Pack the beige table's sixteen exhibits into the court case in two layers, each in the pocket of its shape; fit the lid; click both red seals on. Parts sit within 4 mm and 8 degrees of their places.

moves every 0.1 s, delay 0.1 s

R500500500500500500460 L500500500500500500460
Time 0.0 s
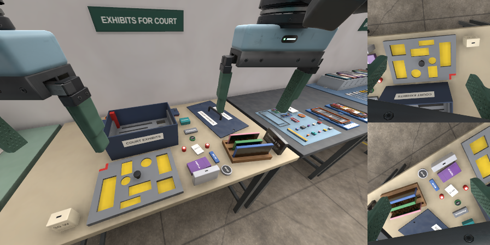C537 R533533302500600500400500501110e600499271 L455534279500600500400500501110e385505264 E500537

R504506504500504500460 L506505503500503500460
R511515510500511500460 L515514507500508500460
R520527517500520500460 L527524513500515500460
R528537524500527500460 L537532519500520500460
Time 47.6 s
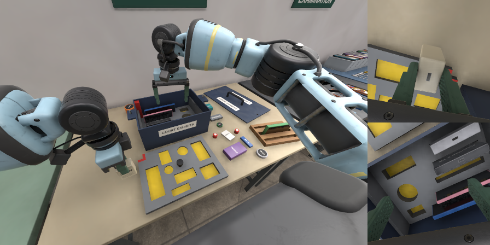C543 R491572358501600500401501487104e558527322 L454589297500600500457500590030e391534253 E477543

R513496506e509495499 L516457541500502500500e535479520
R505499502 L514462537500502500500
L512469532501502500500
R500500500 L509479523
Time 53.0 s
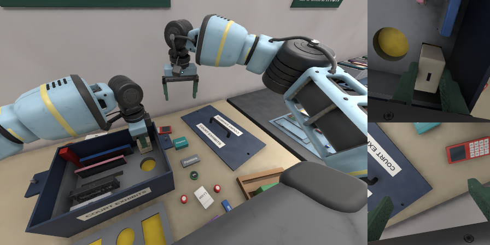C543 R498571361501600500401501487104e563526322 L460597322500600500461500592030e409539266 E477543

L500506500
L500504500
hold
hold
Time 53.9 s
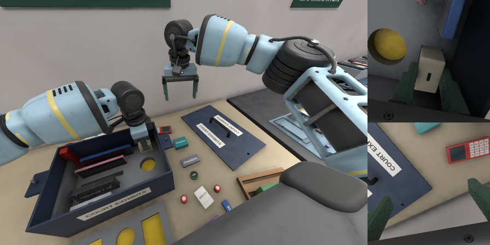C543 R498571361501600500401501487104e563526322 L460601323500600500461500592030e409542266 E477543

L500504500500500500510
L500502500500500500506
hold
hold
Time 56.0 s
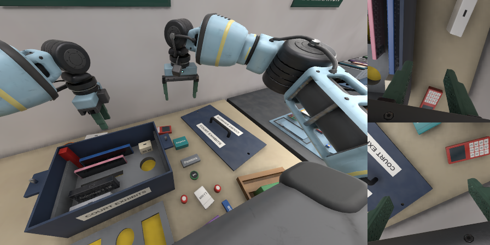C543 R498570361501600500401501487104e563526322 L425579330500600499472501596044e400531260 E477543

L457528511501505500500
L463527509501504500500
L474520506
L484512504500501501500
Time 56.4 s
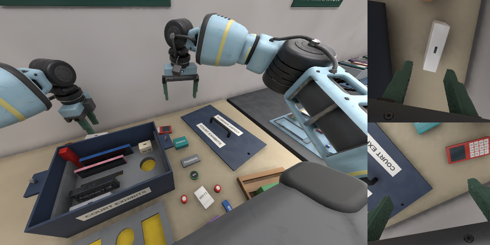C543 R498570361501600500401501487104e563526322 L408590334500600499479501598044e397538259 E477543

L493505502
L499501501500501500500
hold
hold
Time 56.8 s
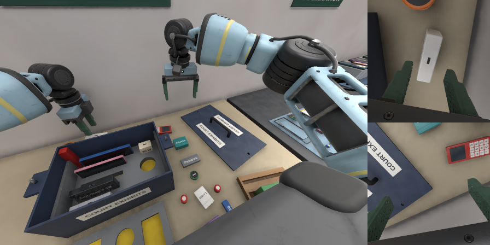C543 R498570361501600500401501487104e563526322 L405592335500600499480501598044e397540259 E477543

L500514500
L500527500
L500527500
L500518500e499505499
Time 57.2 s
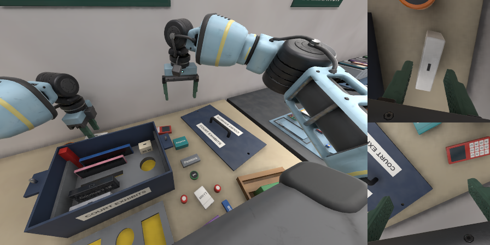C543 R498570361501600500401501487104e563526322 L405600335500600499480501598044e397543259 E477543

L500509500
hold
hold
L500500500500500500472
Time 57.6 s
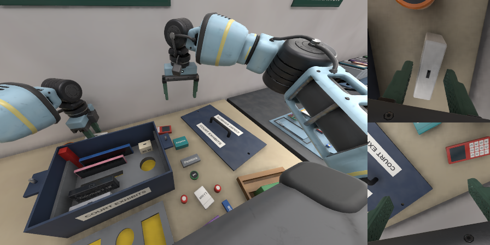C543 R498570361501600500401501487104e563525322 L405603335500600499480501598044e397544259 E477543

hold
hold
hold
hold
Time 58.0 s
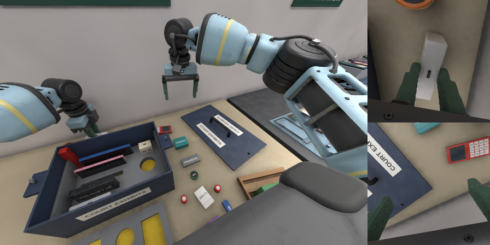C543 R498570361501600500401501487104e563525322 L405603335500600499480501598025e397544259 E477543

hold
L501492499
L503481498
L507470495500499500500
L512462491
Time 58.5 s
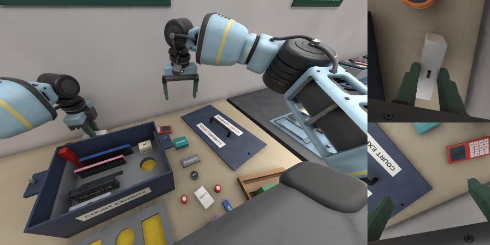C543 R498570361501600500401501487104e563525322 L406598335500600499480501598025e397542259 E477543

L517452487500498500500
L522447483500498500500e494472490
L523449482500498500500e496471492
L523453483500498500500e500475494
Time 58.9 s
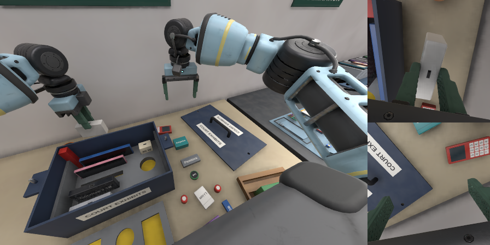C543 R498570361501600500401501487104e563526322 L414577329499600500477500597025e394533256 E477543

L525467482500498500500e499484495
L527481480500498500500e497489494
L535492475499497499500e496494494
L543501469499496499500e496497495
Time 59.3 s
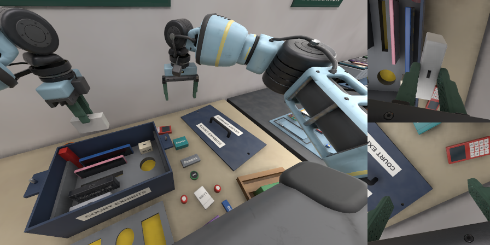C543 R498570361501600500401501487104e563525322 L426564320499600500474500596025e393524253 E477543

L546510466500495500500e497499497
L546519465500495500500e499505501
L546525466500496499500e502506504
L545528467499496499500e504507506
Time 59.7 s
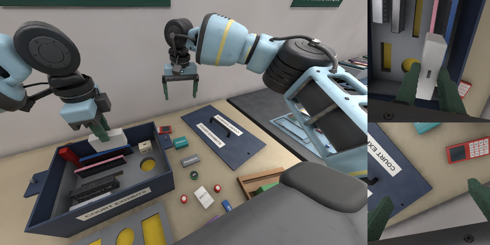C543 R498570361501600500401501487104e563526322 L446570305499600500467499594025e392525252 E477543

L542532469499496499500e508510510
L538535472500497500500e510512512
L529531479500498500500e509511511
L520526485500498499500
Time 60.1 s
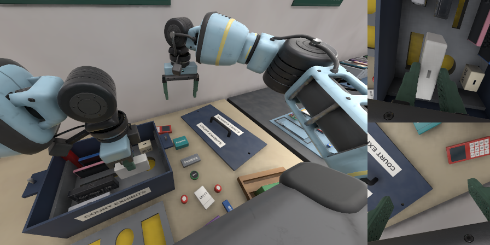C543 R498569361501600500401501487104e563525322 L463583292499600500462499593025e395527255 E477543

L513520491
L507514495
L504507497
hold
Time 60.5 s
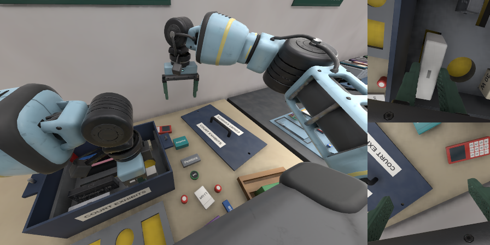C543 R498569361501600500401501487104e563525322 L468591288500600500461500592025e398532258 E477543

hold
hold
L499505501
L499510501
L499510500
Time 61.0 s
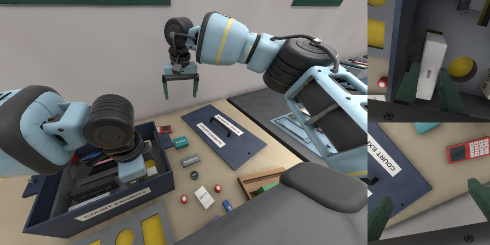C543 R498569361501600500401501487104e563525322 L468592288500600500461500592025e398532258 E477543

L500507500
L500506500
L500506500
hold
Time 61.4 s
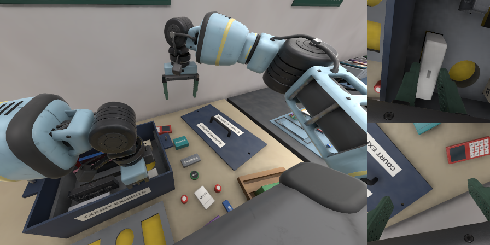C543 R498569361501600500401501487104e563525322 L468595288500600500461500592025e398535259 E477543

hold
hold
L500503500
L500507500
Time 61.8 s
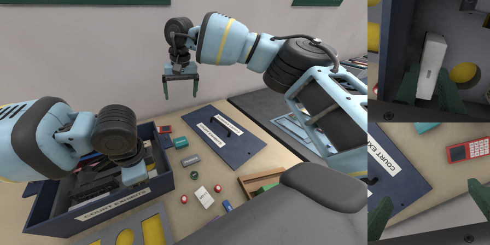C543 R498569361501600500401501487104e563525322 L468597288500600500461500592025e398535259 E477543

L500508500
L500507500
L500506500
L500504500499500500510
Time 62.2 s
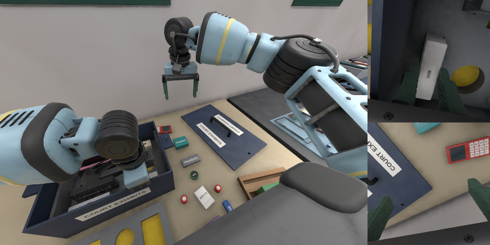C543 R498569361501600500401501487104e563525322 L468600288500600500461500592025e398537259 E477543

L500502500499500500506
hold
hold
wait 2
L500498500
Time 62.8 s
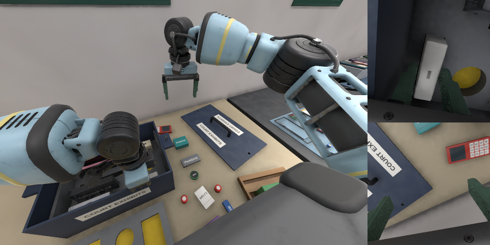C543 R498569361501600500401501487104e563525322 L468601288500600499461501592031e398538259 E477543

L500489500
L500477500e501483498
L500464500
L499456500500499500500
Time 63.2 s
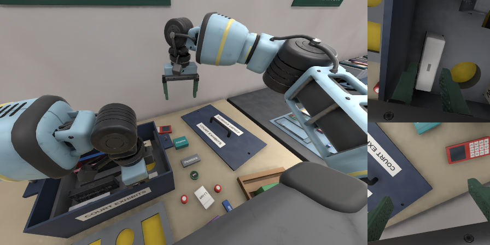C543 R498570361501600500401501487104e563526322 L468594288500600499461501592031e398535259 E477543

L497460500500498500500
L492468503500496500540
L482480507500491501540
L472490511500486500538
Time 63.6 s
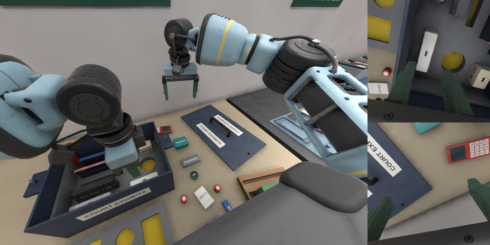C543 R498570361501600500401501487104e563526322 L465578289500600500456500590044e397527257 E477543

L459497516500480500500
L449500519500474500500e477499478
L444501521500471500500
L442500522500471500500
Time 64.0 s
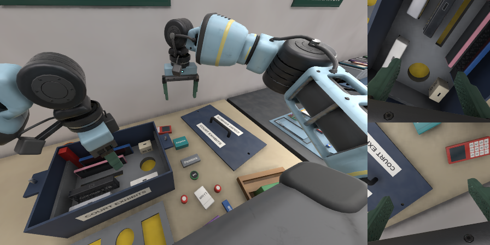C543 R498570361501600500401501487104e563525322 L446577296500600500429500570075e389526249 E477543

L443500522500471500500
L443500522500471501500
L443500522500471501500e492502490
L443500523500471500500e496500495
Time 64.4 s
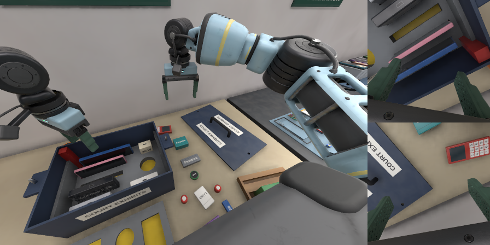C543 R498570361501600500401501487104e563525322 L421577306500600499405500532075e382528242 E477543

L447501521501473500500e498500498
L451504519501475501500
L458515517500478501500
L465524515500481501500
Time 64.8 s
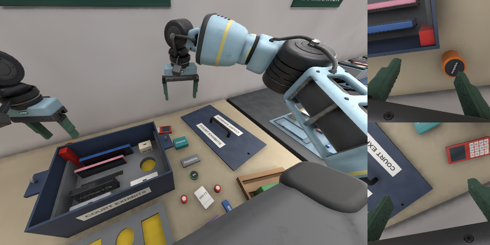C543 R498570361501600500401501487104e563526322 L398579315500600499400500492075e380529241 E477543

L469530513501484501500
L473530512501486500500
L480524509500490500500
L488515505500494500500
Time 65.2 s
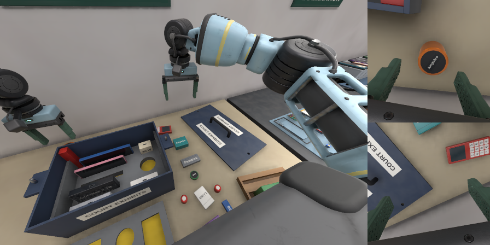C543 R498570361501600500401501487104e563526322 L385591320500600499405500469075e381535243 E477543

L495506502
hold
hold
hold
L500511500
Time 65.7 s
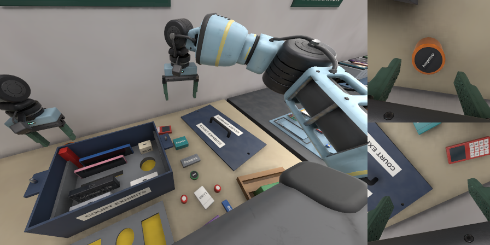C543 R498570361501600500401501487104e563526322 L383594321500600499406500466075e382538245 E477543

L500522500
L500526500e500508501
L500524500
L501518500
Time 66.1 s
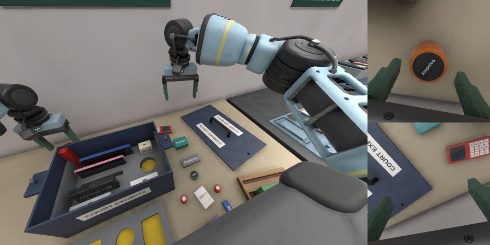C543 R498570361501600500401501487104e563526322 L383602321500600499406500466075e382541245 E477543

L500512500
L500505500
hold
hold
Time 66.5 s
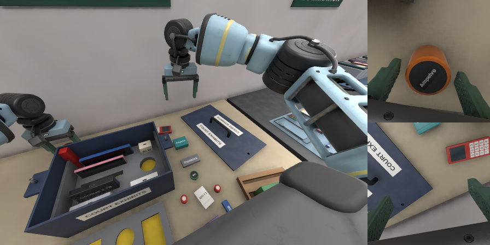C543 R498570361501600500401501487104e563526322 L383607321500600499406500466075e382543245 E477543

L500500500500500501471
hold
hold
hold
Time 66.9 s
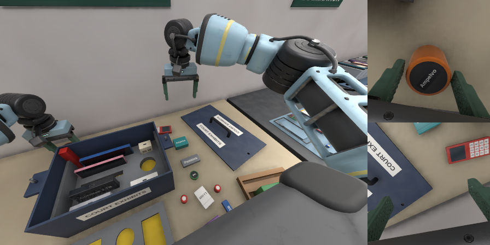C543 R498570361501600500401501487104e563526322 L383607321499600499406499466058e382543245 E477543

hold
hold
L501492500
L502482500
L507470499
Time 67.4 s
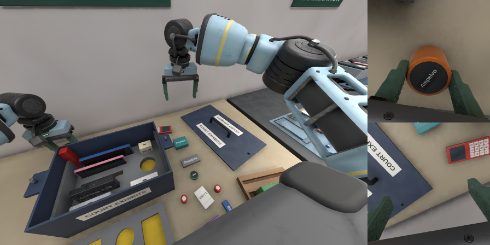C543 R498570361501600500401501487104e563526322 L383606321499600499406499466055e382543245 E477543

L513463497
L520454496e501476498
L525448495e503471498
L527447494
